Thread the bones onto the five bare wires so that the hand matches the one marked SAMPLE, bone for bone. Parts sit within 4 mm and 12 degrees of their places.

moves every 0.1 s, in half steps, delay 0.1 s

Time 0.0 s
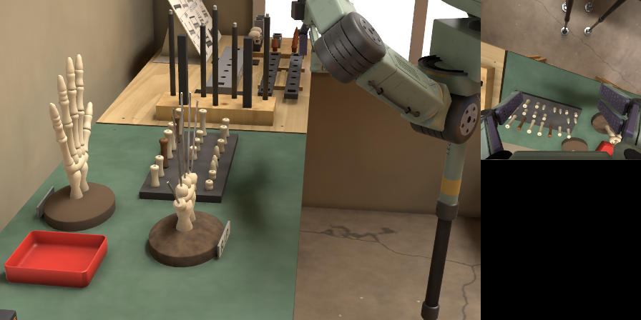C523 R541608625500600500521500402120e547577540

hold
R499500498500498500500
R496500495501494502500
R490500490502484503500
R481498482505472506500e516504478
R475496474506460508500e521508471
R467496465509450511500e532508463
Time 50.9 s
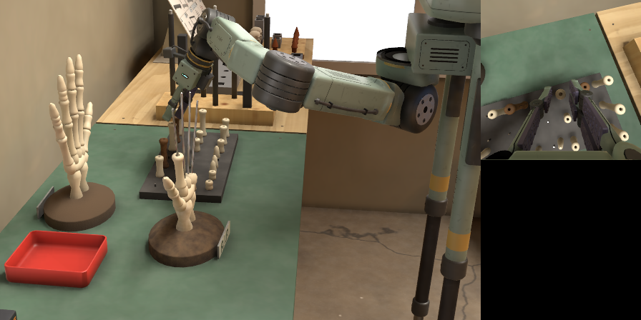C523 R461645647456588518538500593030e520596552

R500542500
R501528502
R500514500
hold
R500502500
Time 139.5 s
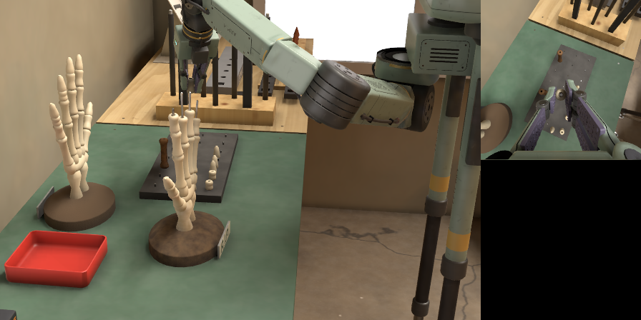C523 R474618622486587547596499530015e542595532

R493448404499488498500
R494450401500488497500e537484486
R494454401502488499500e534484488
R494454398500488500500
R495456400500488500500
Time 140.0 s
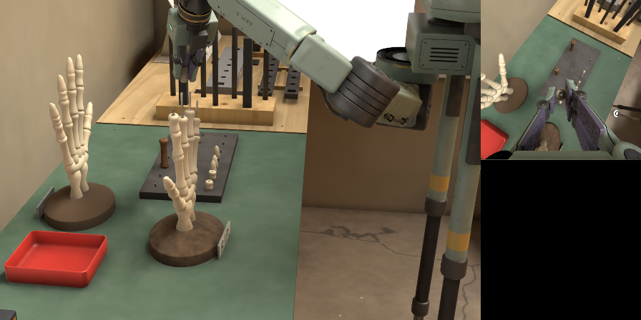C523 R472602593482587546591497541015e553592527

R494458398500488500500
R497460398502490499500
R497464396502490499500
R498468397499490498500
R499472402499492498500
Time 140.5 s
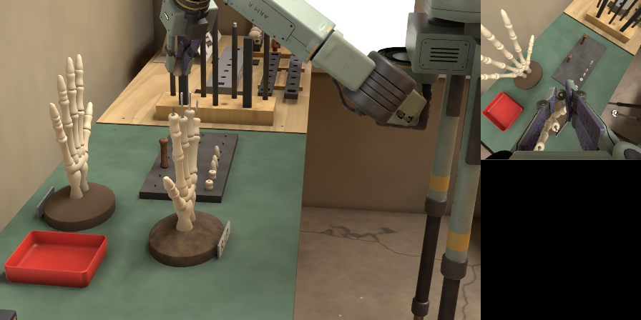C523 R471591566477586546587496550015e558590526

R502478412500492500500
R504490428
R507498444497498500500
R503502472
R501502492
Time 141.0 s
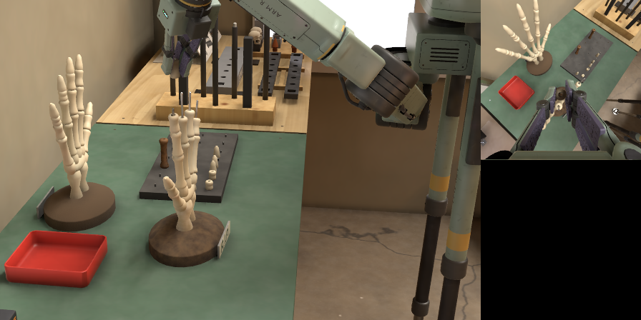C523 R472586544475586545584496554015e559587526

hold
hold
R506504488
R514508476501500502500
R514510476
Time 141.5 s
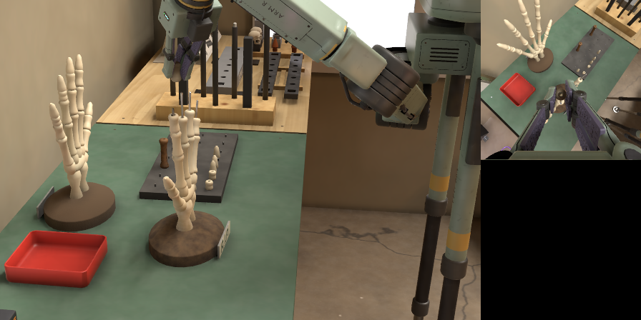C523 R473586542476587544584496554015e559587526

R510510484
R503514495
R502514499
R501516502
R501520502
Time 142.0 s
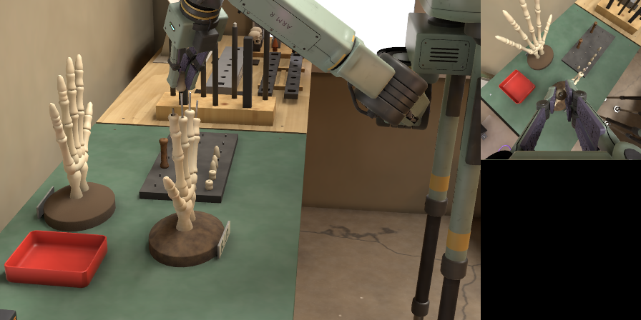C523 R475590539475586544584497554015e562590524

R500530503
R498540501
R501544502
R500542500e517520489
R500528500
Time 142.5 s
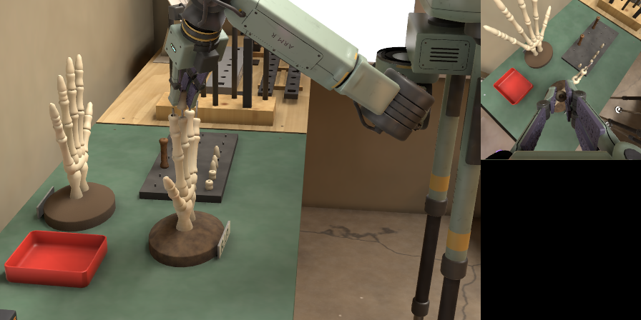C523 R475598539475586544584497554015e565596521

R502514499
hold
hold
hold
R499500498500500500510
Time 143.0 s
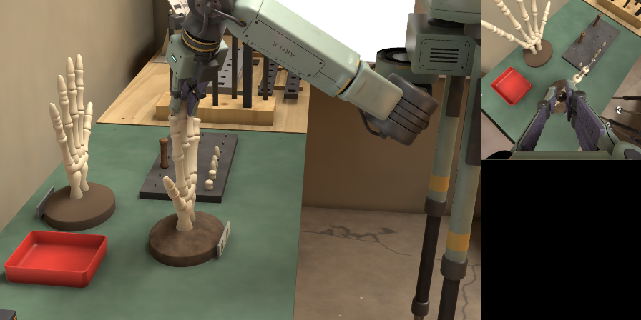C523 R475602540475586544584497554014e567598520

R499500498500500500508
R500500500
hold
R502490499
R500474497
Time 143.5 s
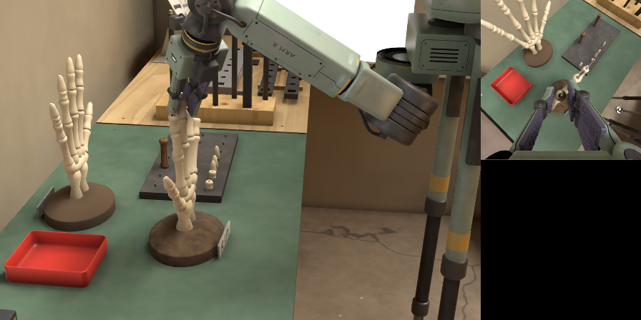C523 R475602539475586544584497554023e567598520

R500454497
R502438499
R504436522499498498500
R508450559499494498500
R513474589499490498504
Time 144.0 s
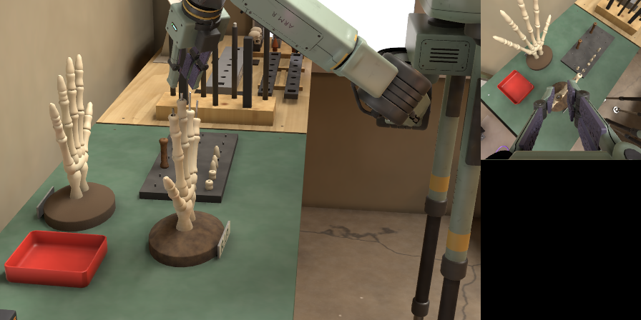C523 R476589542475586544583496555023e564590524

R518494600498486501500
R518512600498482501500
R517530596500480500500
R516548592500480500500
R514562583500480500500e532502493
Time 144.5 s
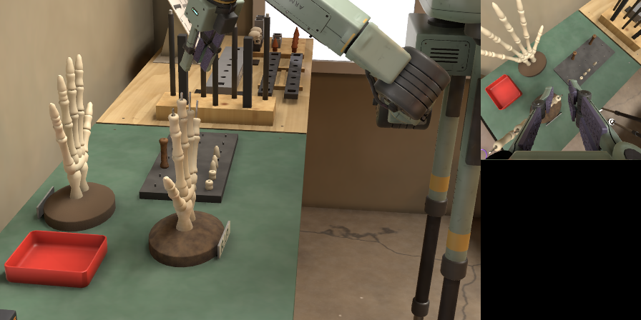C523 R480590566469587538575498566027e571587523

R512574574500480500500e531502494
R510584561500480500500e528504493
R509592551500478500500e523506494
R508596542500478500500
R507602535500480500500e504526489
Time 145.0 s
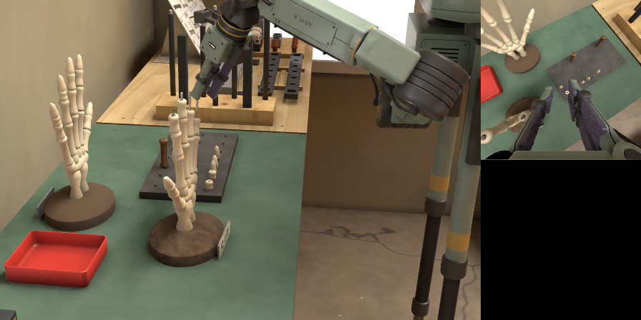C523 R483613585462588529559499581027e578588522

R505602526500480500500e493540485
R504606522500480500500
R504604518499482498500
R504598512499484498500
R501590507498486501500
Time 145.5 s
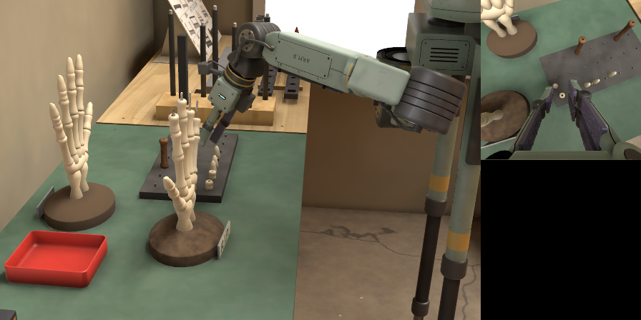C523 R484640592458588521544499590027e578593519

R501578504498490501500
R501566502500494500500
R502542499
R502518499
hold
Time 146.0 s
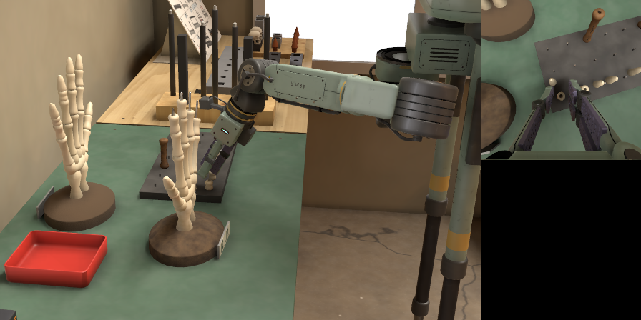C523 R485657592457588518538499593027e576596519

hold
R500510500
R500520500
R503526500
R503524500
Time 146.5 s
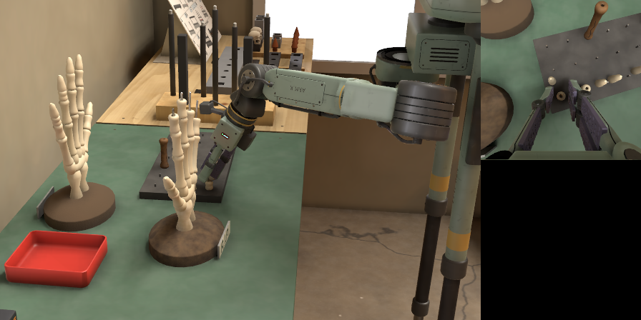C523 R485660592457588518538500593027e576597518

R500518500
R498510501498500501500
R500504500
hold
hold
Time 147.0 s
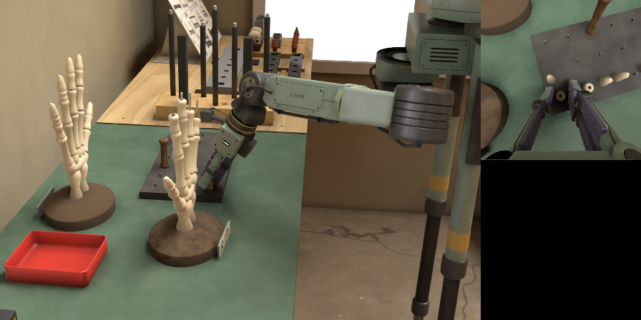C523 R485663593456588518538500593027e575599518

R500500500500500500481
hold
hold
hold
hold
hold
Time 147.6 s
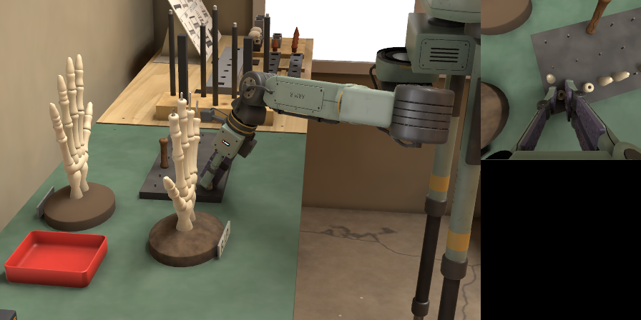C523 R485663593456588518538500593014e575599518

R500498500
R500486500
R500470500
R499450498500502500500
R498434497499506498500
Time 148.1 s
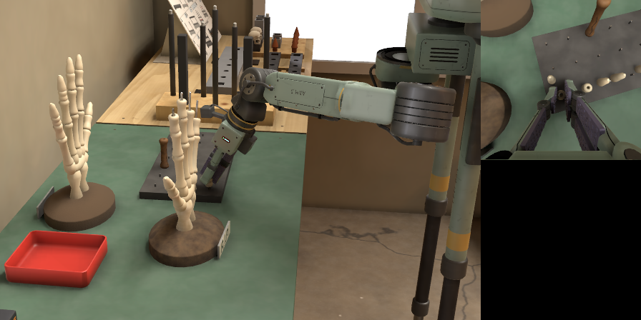C523 R485660593456588518538500593013e576597518

R495420497496510498500
R491406495496516498500
R485398491494520499500
R485400487494522499500
R482398484494524499500
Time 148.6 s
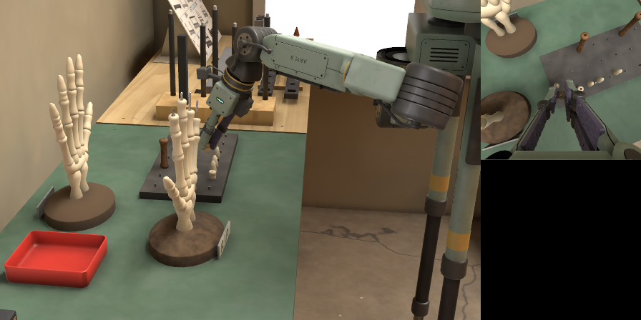C523 R483640591459589519546502589013e576591520

R480400480494526499500
R477398477493526501500e459498509
R478404472492524499500e449506509
R477406464493524498500
R478408456493524498500
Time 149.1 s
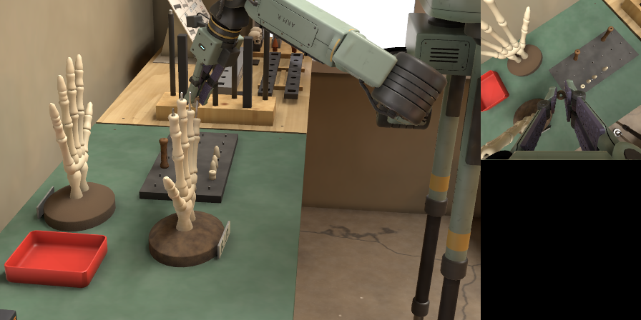C523 R478611585464590523567507574013e568589523

R481416446493524501500
R484426434493522501500
R492454425494518499500
R502480425494514499500
R509502434496508501500
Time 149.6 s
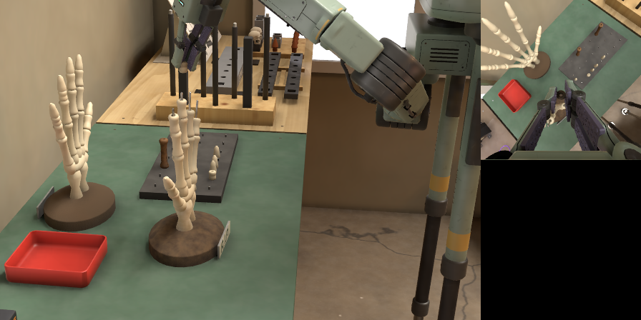C523 R474590570470592526581510558013e561585527

R510514451497504500500e523504490
R506512472e521498494
hold
R500502500
hold
